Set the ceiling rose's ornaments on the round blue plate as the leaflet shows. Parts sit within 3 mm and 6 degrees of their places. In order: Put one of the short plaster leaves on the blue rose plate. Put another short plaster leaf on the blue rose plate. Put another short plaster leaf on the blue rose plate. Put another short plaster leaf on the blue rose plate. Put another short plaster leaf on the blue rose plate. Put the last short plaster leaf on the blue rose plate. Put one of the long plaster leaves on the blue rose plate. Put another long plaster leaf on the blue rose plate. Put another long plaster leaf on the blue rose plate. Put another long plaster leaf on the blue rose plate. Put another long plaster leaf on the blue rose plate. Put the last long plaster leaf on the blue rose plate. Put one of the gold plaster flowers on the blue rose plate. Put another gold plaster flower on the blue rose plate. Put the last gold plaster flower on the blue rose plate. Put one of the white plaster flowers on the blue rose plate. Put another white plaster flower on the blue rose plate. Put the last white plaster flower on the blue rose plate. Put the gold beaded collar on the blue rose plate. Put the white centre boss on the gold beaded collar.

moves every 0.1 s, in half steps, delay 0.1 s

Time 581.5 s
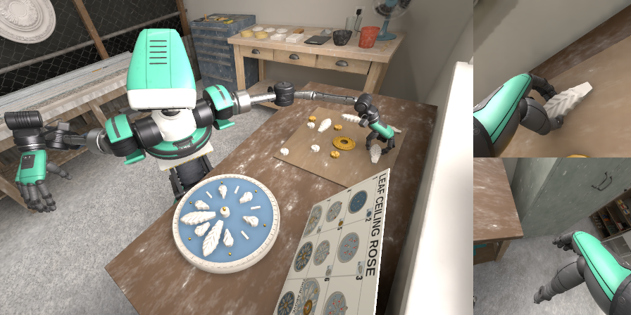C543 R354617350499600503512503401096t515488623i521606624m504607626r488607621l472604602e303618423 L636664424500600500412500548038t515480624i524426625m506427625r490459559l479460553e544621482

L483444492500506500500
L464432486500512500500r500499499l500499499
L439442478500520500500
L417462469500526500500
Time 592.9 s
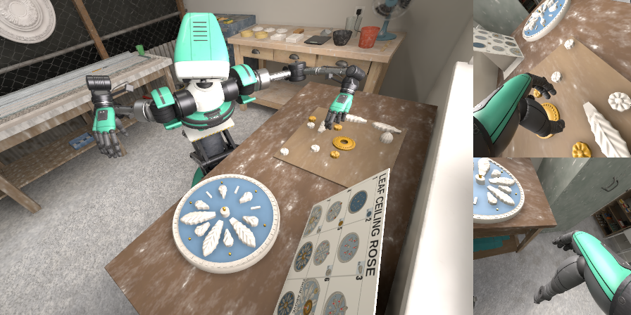C543 R381617404499600503512503401096t515488623i521606624m504607626r488607621l472604602e330618478 L601649460500600500564500577052t515487625i524420626m506420625r490460566l478461559e571620541

L577500571502492499500
L580498572502492499500
L579500570500494500500
L576504570500494500500
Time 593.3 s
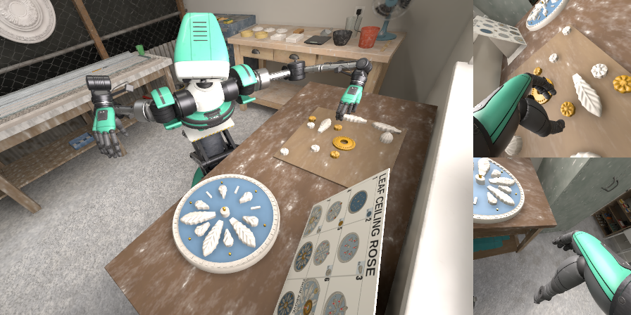C543 R381617405499600503512503401096t515488623i521606624m504607626r488607621l472604602e330618478 L618649476500600499559500581052t515487625i524420626m506420625r490460566l478461559e571620541

L571508566502494499500
L556514551502494499500
L541522535
L525526522
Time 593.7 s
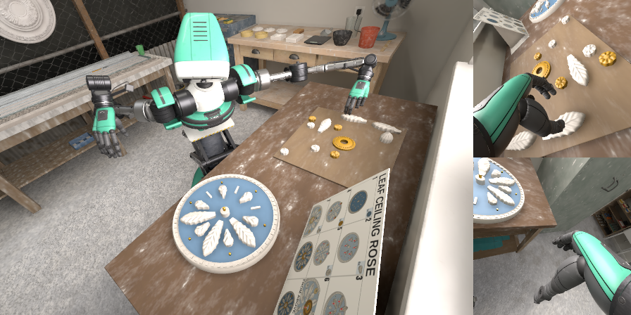C543 R381617405499600503512503401096t515488623i521606624m504607626r488607621l472604602e330618478 L630652488500600499556501583052t515487625i524420626m506420625r490460566l478461559e572621535

L512524511
L506514506
hold
hold
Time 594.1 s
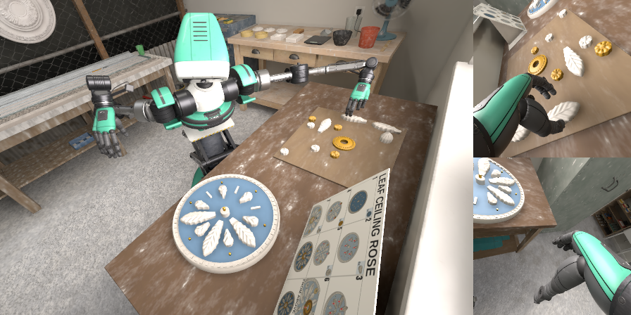C543 R381617404499600503512503401096t515488623i521606624m504607626r488607621l472604602e330618478 L632656489500600500556500583052t515487625i524420626m506420625r490460566l478461559e572621534

hold
L503514501
L507528503
L505534504
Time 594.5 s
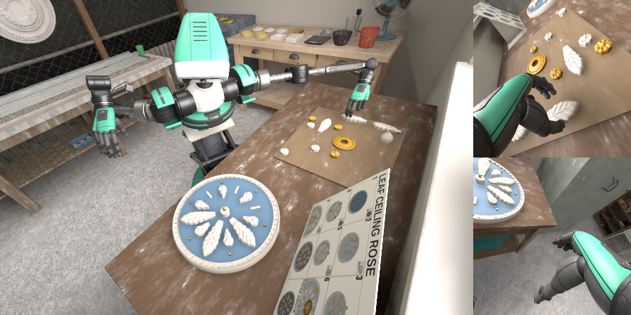C543 R381617404499600503512503401096t515488623i521606624m504607626r488607621l472604602e330618477 L632658489501600500556500583052t515487625i524420626m506420625r490460566l478461559e573621534

L503532501
L500524500
L500516500
hold
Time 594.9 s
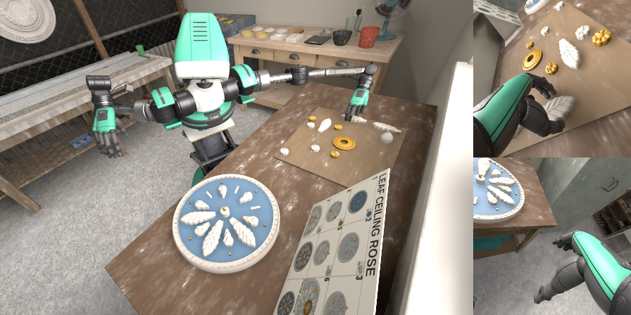C543 R381617404499600503512503401096t515488623i521606624m504607626r488607621l472604602e330618477 L633664490501600500556500583052t515487625i524420626m506420625r490460566l478461559e572623534

hold
hold
Lt500494500i500506500m500506500
Lt500489500i500511500m500511500
Lt500496500i500502500m500501500
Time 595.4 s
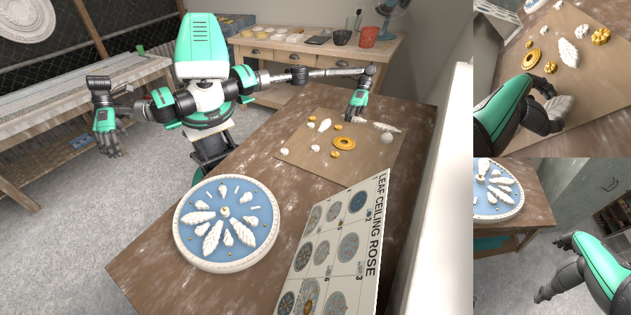C543 R381617404499600503512503401096t515488623i521606624m504607626r488607621l472604602e330618477 L633664490501600500556500583046t515484625i524423626m506423625r490460566l478461559e572623534

Lt501487498i499504499m500505498r500500498l501499498
Lt502477494i499509497m500510496r500500497
Lt502473492i499513497m500514496l501499497
Lr500500497
Lt501473492i498515497m500516495r500500497l500500498
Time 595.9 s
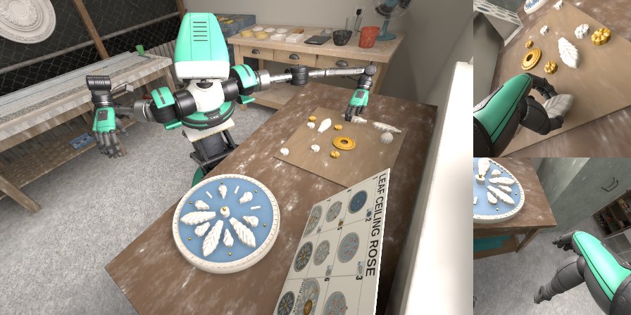C543 R381617404499600503512503401096t515488623i521606624m504607626r488607621l472604602e330618477 L633664490501600500556500583039t516479624i524426625m506425625r490460563l479460557e572623534

Lr500500497l500500498
Lr500500497l500500498
hold
Li499514497m499515496r500499497l500499498
hold
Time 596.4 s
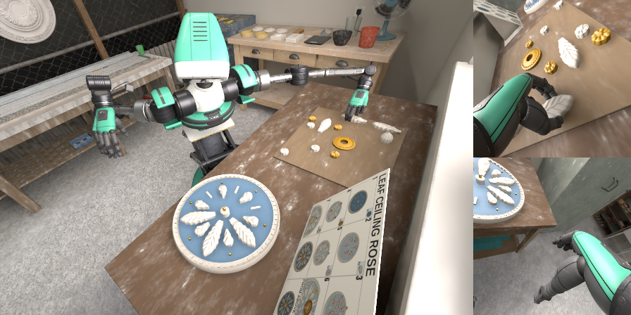C543 R381617404499600503512503401096t515488623i521606624m504607626r488607621l472604602e330618477 L633664490501600500556500583038t515479624i524427625m507425625r490460559l479460554e572623534

L501500502
Lr500499498l500499498
hold
hold
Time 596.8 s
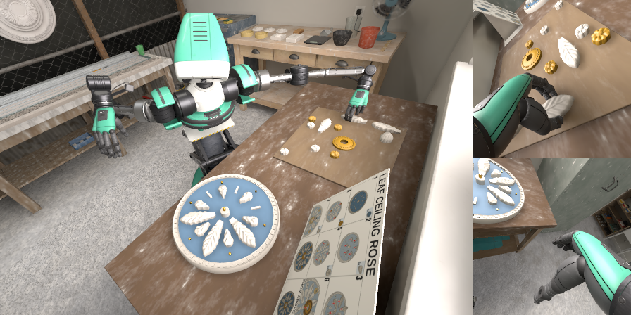C543 R381617404499600503512503401096t515488623i521606624m504607626r488607621l472604602e330618477 L633665490501600500556500583038t515479624i524427625m506425625r490458556l478458551e572623534

L498482501t503473492r500498499
L497464499
L484442491
L468432478502502499500
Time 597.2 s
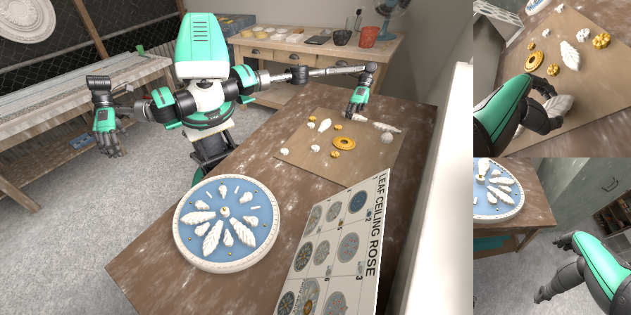C543 R381617404499600503512503401096t515488623i521606624m504607626r488607621l472604602e330618477 L633660490501600500556500583038t515479624i524427625m506425625r490457555l478458551e572622534

L445444465
L424464452500504500500
L413484445498504501500
L408494442498504501500
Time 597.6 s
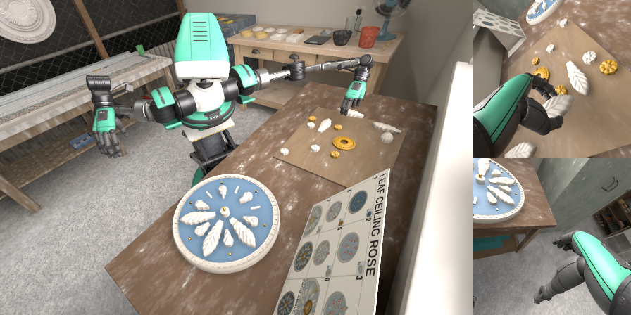C543 R381617405499600503512503401096t515488623i521606624m504607626r488607621l472604602e330618477 L620649481502600501558498581038t515479624i524427625m506425625r490457555l478458551e570620542

L406500443498504501500
L408500442498506501500
L408500442
L408502442498504501500
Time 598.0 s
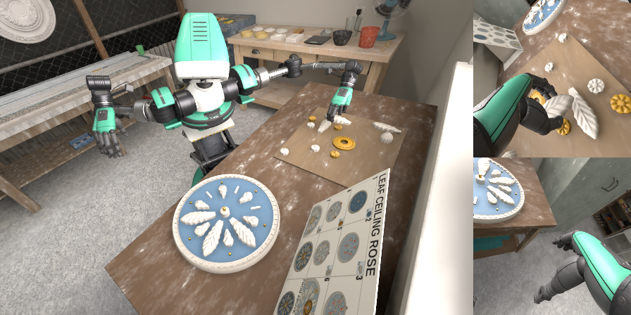C543 R381617405499600503512503401096t515488623i521606624m504607626r488607621l472604602e330618477 L600649468502600501561498579038t515479624i524427625m506425625r490457555l478458551e568618549

L408500442498506501500
L409500440
L409500440498504501500
L408500442499504503500
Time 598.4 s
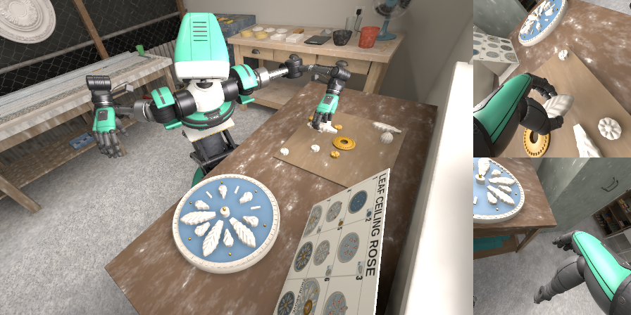C543 R381617404499600503512503401096t515488623i521606624m504607626r488607621l472604602e330618477 L580649456502600500563498577038t515479624i524427625m506425625r490457555l478458551e568619548

L408500442498506501500
L409500440e515510458
L410500442498504501500e514508452
L409498443498504501500e513510441
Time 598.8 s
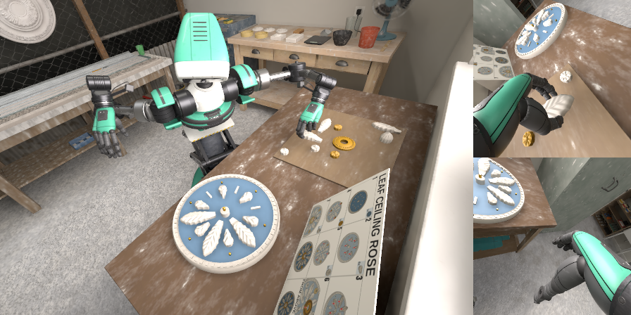C543 R381617404499600503512503401096t515488623i521606624m504607626r488607621l472604602e330618477 L561650443502600500566499575038t515479624i524427625m506425625r490457555l478458551e571621540

L409500443500506500500e512512436
L408498442
L408498442498504501500
L408500442498506501500
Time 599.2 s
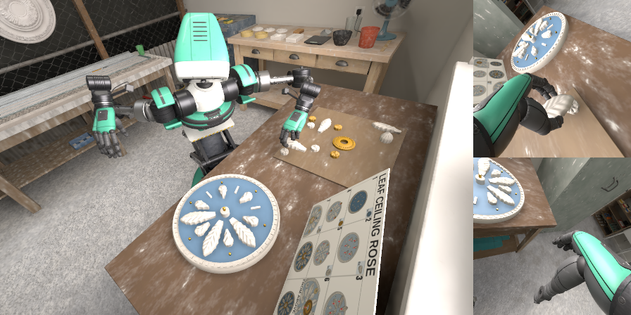C543 R381617404499600503512503401096t515488623i521606624m504607626r488607621l472604602e330618477 L541650430501600501569498573038t515479624i524427625m506425625r490457555l478458551e574623526

L410500442
L409498443498504501500
L409498443498504501500e485500414
L409500443497506499500e479496411
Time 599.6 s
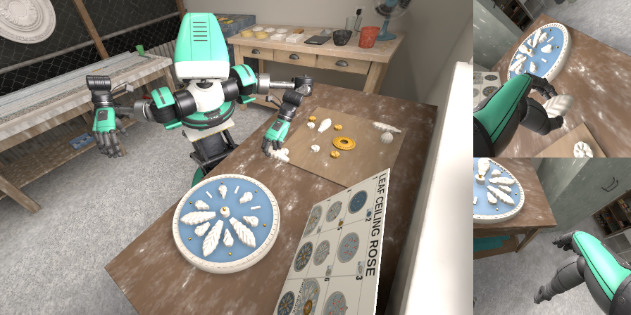C543 R381617404499600503512503401096t515488623i521606624m504607626r488607621l472604602e330618477 L519650416501600501572499570038t515479624i524427625m506425625r490457555l478458551e572626502

L409500443e471496411
L409500443498504501500e464496411
L410498442498504501500e456494414
L410500442500504500500e450494415
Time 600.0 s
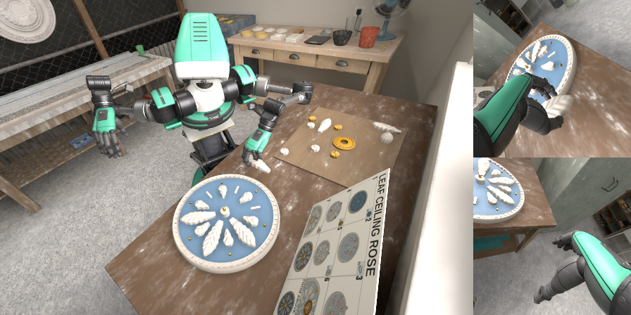C543 R381617404499600503512503401096t515488623i521606624m504607626r488607621l472604602e330618477 L502650405501600500574499568038t515479624i524427625m506425625r490457555l478458551e567625488

L408498442498506501500e445492419
L409500443
L410500442497504499500
L410500442497504499500
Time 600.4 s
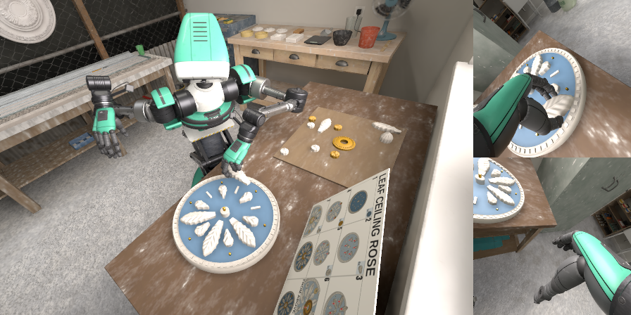C543 R381617404499600503512503401096t515488623i521606624m504607626r488607621l472604602e330618477 L480650391501600500576499565038t515479624i524427625m506425625r490457555l478458551e551623466

L412502444498504501500
L417506448498504501500e424490448
L435514457497504499500
L452520467
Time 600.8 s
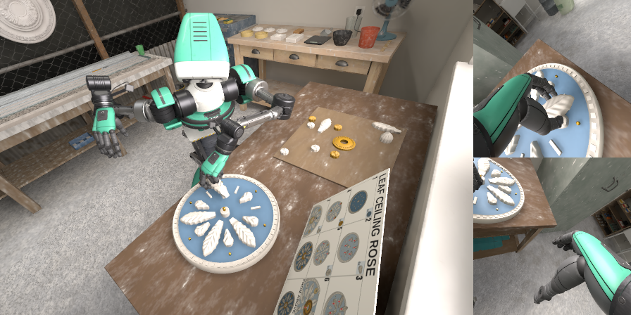C543 R381617404499600503512503401096t515488623i521606624m504607626r488607621l472604602e330618477 L462651380501600500578499562038t515479624i524427625m506425625r490457555l478458551e535622454

L472526480
L488524489
L497512495
L500502500500500500500
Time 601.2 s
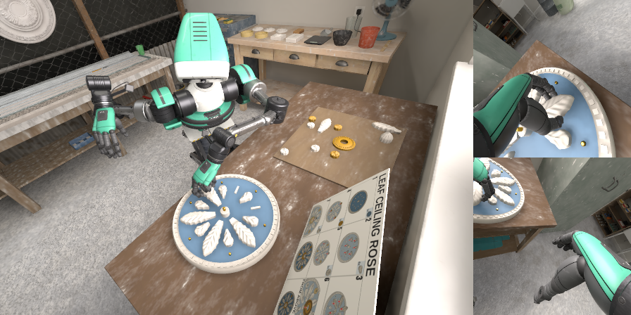C543 R381617404499600503512503401096t515488623i521606624m504607626r488607621l472604602e330618477 L458656376501600500579499562038t515479624i524427625m506425625r490457555l478458551e531624452

hold
hold
L499500506
L496502508
L497510507
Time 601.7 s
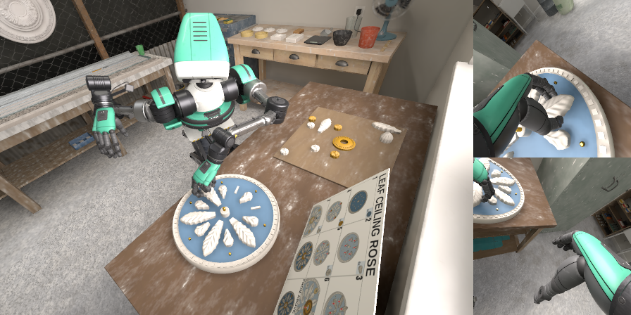C543 R381617404499600503512503401096t515488623i521606624m504607626r488607621l472604602e330618477 L458656377501600500579499562038t515479624i524427625m506425625r490457555l478458551e531624452

L499516503
L500516500
L498514501
L498512501
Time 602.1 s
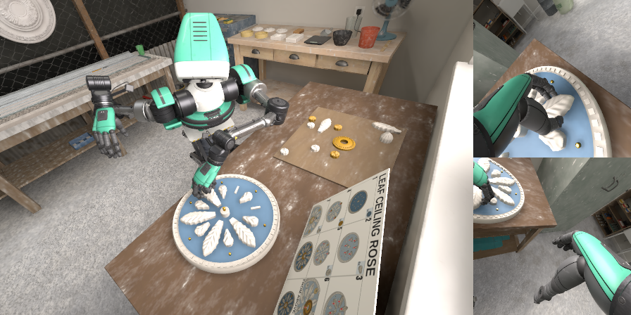C543 R381617404499600503512503401096t515488623i521606624m504607626r488607621l472604602e330618477 L457659378501600500579499562038t515479624i524427625m506425625r490457555l478458551e532625453

L500510500
hold
L501502502
hold
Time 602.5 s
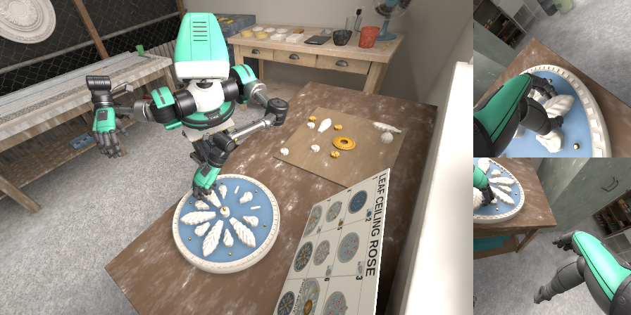C543 R381617404499600503512503401096t515488623i521606624m504607626r488607621l472604602e330618477 L457661378501600500579499562038t515479624i524427625m506425625r490457555l478458551e532627453

hold
Lt501479495i498510498m500512496
L501500502t500493499i499503500m500504499
Lt500501500i500499500m500499500
Lt500501500m500499500
Lt500502500i500499500m500499500
Lt500502500i500498500m500498500
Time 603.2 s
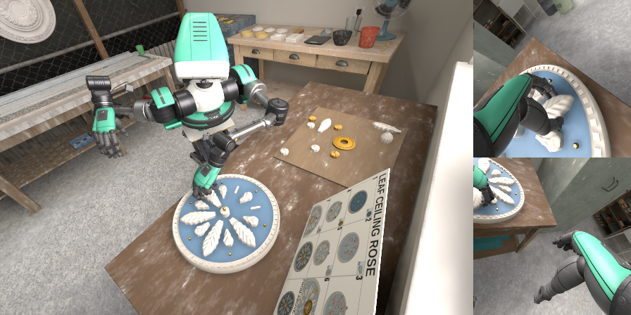C543 R381617404499600503512503401096t515488623i521606624m504607626r488607621l472604602e330618477 L457661378501600500579499562043t515482624i524424625m506423625r490457555l478458551e532627453

Lt500502500i500498500m500498500
L501496502m500498500
L500482500i501500500
L503466501t500504500i500498500m500497500r500501501l500500501
L520452508500490500500m500498500r500502504l500501504e520472508
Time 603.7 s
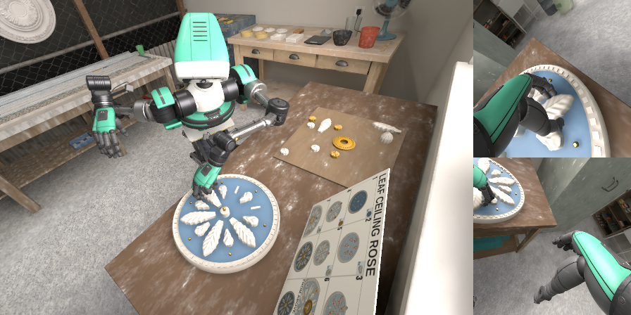C543 R381617404499600503512503401096t515488623i521606624m504607626r488607621l472604602e330618477 L458660378501600500579499562047t515483624i524422625m506421625r490457555l478458551e532626453

L541446518501480502500i499498500m500499500r500504505l501503504e539468519
L563458525501472502500m500501500r500502506l501501504e557476531
L576476531501466502500e567486542
L582492532503464501500i500499500r500500502l500500502e567494549
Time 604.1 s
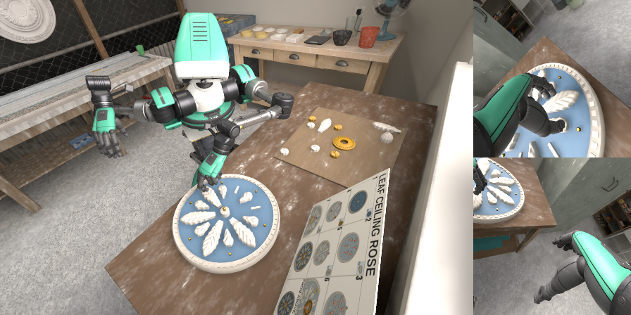C543 R381617404499600503512503401096t515488623i521606624m504607626r488607621l472604602e330618477 L466650381501600500570500571052t515487624i524421625m506419625r490460561l478461555e540621457

L580496533503464501500r500500502l500500502e561494551
L578500534503462501500r500500502
L581500535501462502500r500500502l500500502
L583500533501464502500r500500502
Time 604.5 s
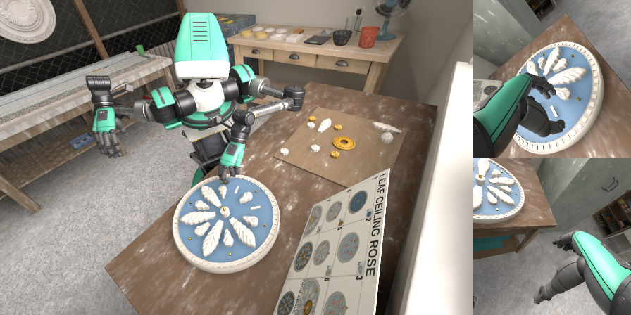C543 R381617404499600503512503401096t515488623i521606624m504607626r488607621l472604602e330618477 L485649390499600501544500590052t515487624i524420625m506420625r490460564l478460558e556620471

L582500532503464501500
L580500533503462501500l501501501e538492556
L578498534501462502500e535490559
L581498535500464500500
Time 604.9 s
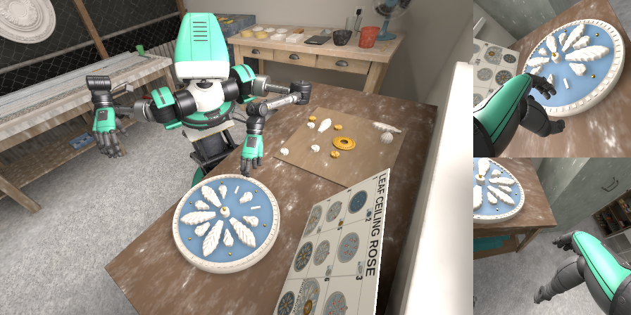C543 R381617404499600503512503401096t515488623i521606624m504607626r488607621l472604602e330618478 L500649396497600501521500598052t515487624i524420625m506420625r490460566l478461559e563620481

L581500535503464501500
L580502533503464501500
L580500533501464502500
L580500533500462500500
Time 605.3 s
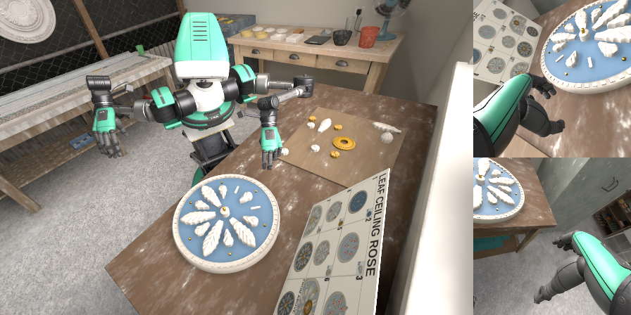C543 R381617404499600503512503401096t515488623i521606624m504607626r488607621l472604602e330618478 L517649403496600500494500600052t515487624i524420625m506420625r490460566l479461559e570619494

L580500533500462500500e515494555
L580500533501464502500e512492554
L581498535501464502500
L579498536500464500500
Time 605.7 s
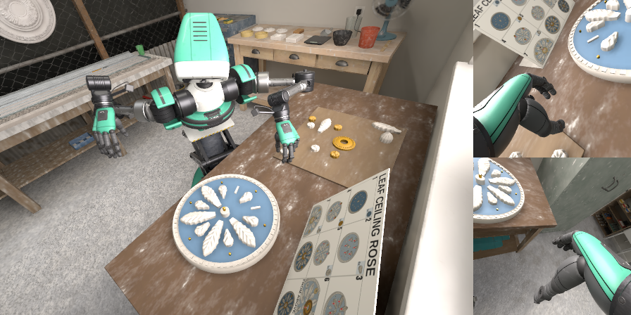C543 R381617405499600503512503401096t515488623i521606624m504607626r488607621l472604602e330618477 L535650411494600498467500594052t515487624i524420625m506420625r490460566l479461559e573619506

L579500536500462500500
L580500533500462500500
L580500533500464500500
L581500535500464500500
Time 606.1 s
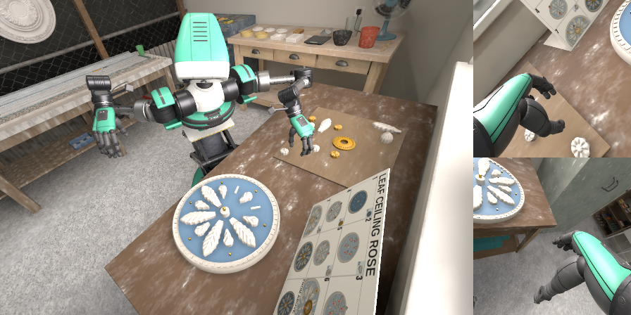C543 R381617405499600503512503401096t515488623i521606624m504607626r488607621l472604602e330618477 L554649419494600496439500579052t515487624i524420625m506420625r490460566l479461559e574620519

L581500535500462500500
L578500534500462500500
L578500534500462500500e497492528
L578500534500464500500
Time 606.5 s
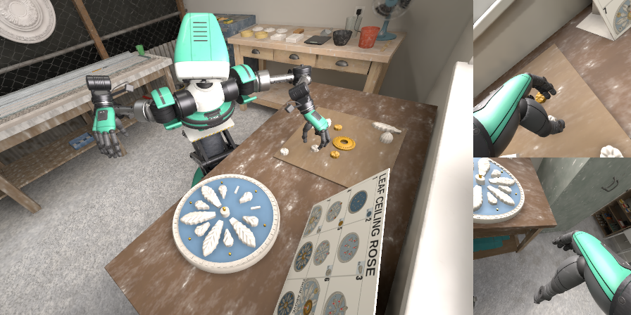C543 R381617404499600503512503401096t515488623i521606624m504607626r488607621l472604602e330618477 L569650425494600494422499562052t515487624i524420625m506420625r490460566l479461559e574620525

L580498533498464501500
L581502535498462501500
L581500535499462498500
L578500534499464498500
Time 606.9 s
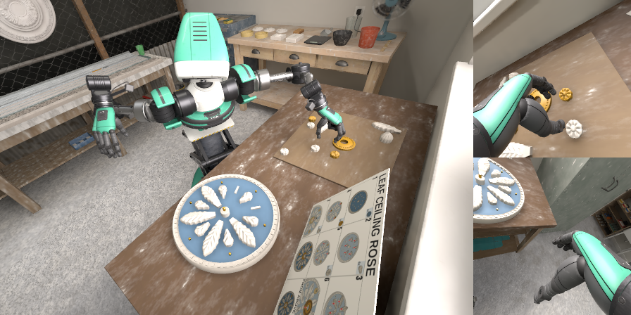C543 R381617405499600503512503401096t515488623i521606624m504607626r488607621l472604602e330618478 L587650433495600491408499538052t515487624i524420625m506420625r490460566l479461559e573619530

L578500534500464500500
L578500534500462500500
L578500534499462498500
L578500534499462498500
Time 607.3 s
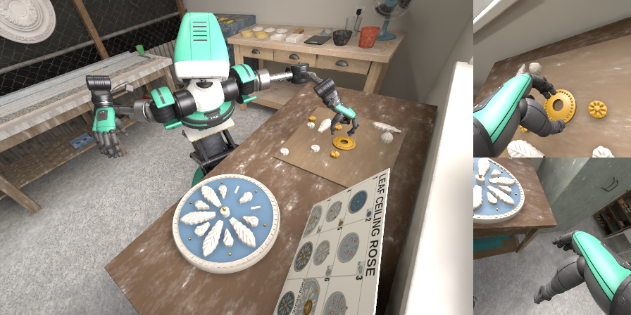C543 R381617405499600503512503401096t515488623i521606624m504607626r488607621l472604602e330618478 L604650440497599490401499511052t515487624i524420625m506420625r490460566l479461559e573620532

L578498534499462498500
L577500532499464498500
L578500534499464498500e503492483
L578500534499462498500
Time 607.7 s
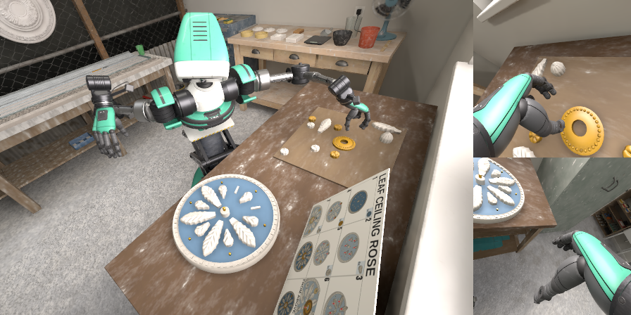C543 R381617404499600503512503401096t515488623i521606624m504607626r488607621l472604602e330618478 L621650447501599488401499484052t515487624i524420625m506420625r490460566l479461559e573620530

L580498533498462497500
L579500531499464498500
L577500532499464498500
L578500534498462497500
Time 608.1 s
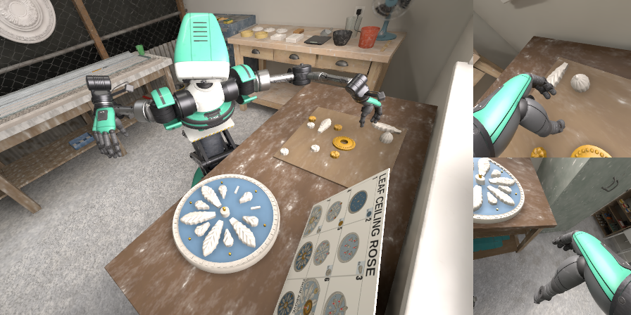C543 R381617404499600503512503401096t515488623i521606624m504607626r488607621l472604602e330618477 L638650455504599488410498457052t515487624i524420625m506420625r490460566l479461559e574619524

L577502532499462496500
L569502528501466497500
L562504524501472497500
L546508518501478497500
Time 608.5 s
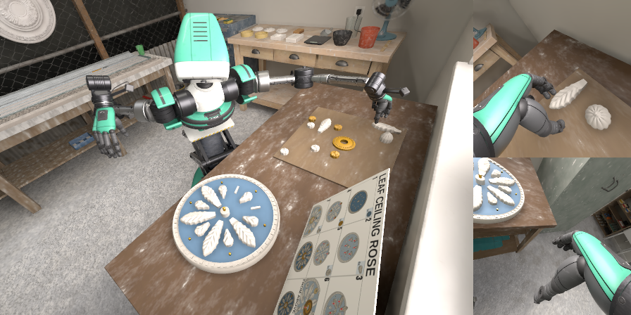C543 R381617404499600502512503401096t515488623i521606624m504607626r488607621l472604602e330618477 L655650462508599489425499434052t515487624i524420625m506420625r490460566l479461559e574618512

L528510513501486497500
L513506505
L506502501499498498500
hold
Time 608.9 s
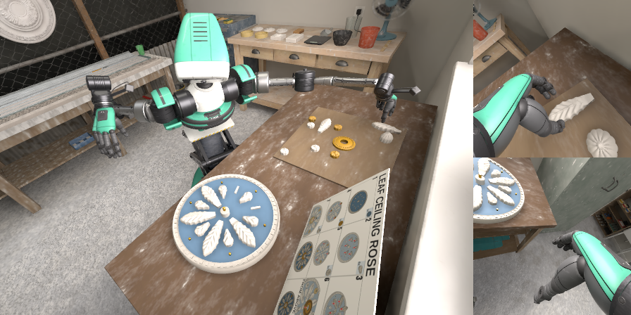C543 R381617404499600503512503401096t515488623i521606624m504607626r488607621l472604602e330618477 L662652465510599490432499426052t515487624i524420625m506420625r490460566l479461559e572617503

hold
L499510503502500499500
L498522504502498499500
L498532504
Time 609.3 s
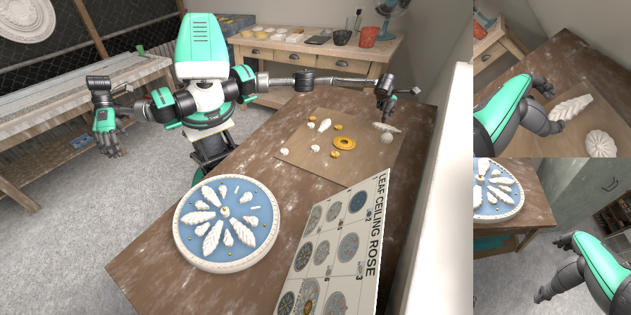C543 R381617404499600503512503401096t515488623i521606624m504607626r488607621l472604602e330618477 L662654465511599490433500426052t515487624i524420625m506420625r490460566l479461559e572619503

L498536501
L498534501
L498530501
L501522502
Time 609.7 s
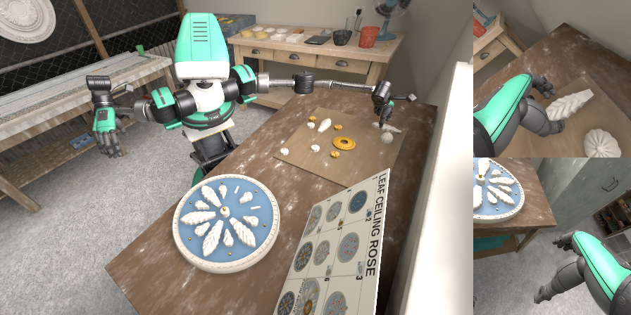C543 R381617404499600503512503401096t515488623i521606624m504607626r488607621l472604602e330618477 L662660466511599490433500425052t515487624i524420625m506420625r490460566l479461559e573621505

L500514500
L500508500
hold
hold
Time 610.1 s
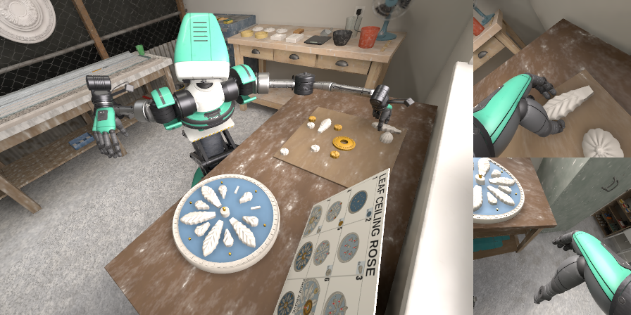C543 R381617404499600503512503401096t515488623i521606624m504607626r488607621l472604602e330618477 L662664466511599490433500425052t515487624i524420625m506420625r490460566l479461559e573623505

Lt500497500i500503500m500503500
Lt500491500i500508500m500508500
Lt500495500i500505500m500505500
Lt500492499i500503500m500503499r500500499l500500499
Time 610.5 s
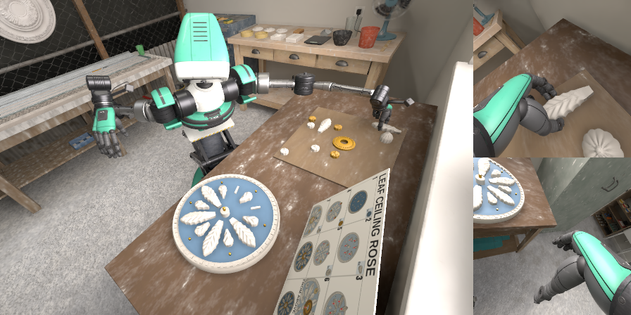C543 R381617404499600503512503401096t515488623i521606624m504607626r488607621l472604602e330618477 L662664466511599490433500425042t515482625i524425625m506425625r490460566l479461559e573623505

Lt501483497i499507499m500506498r500500497l500500498
Lt502473493i498513498m500511497l501500497
Li498514497m500512496r500500497
Lt503473492i499517496m500515496r500500497l501499497
